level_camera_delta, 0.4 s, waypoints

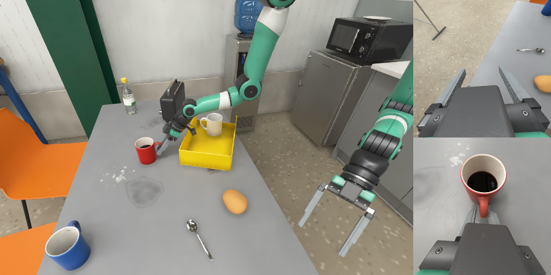R -208 583 674, -59 80 -11, -19 0 98, 25. L 263 457 229, -53 68 -51, -69 0 73, 80. Base. Camera 626, 0 61 80, 100 0 0

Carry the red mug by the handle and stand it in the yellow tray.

R505502502500491503500 B500500500
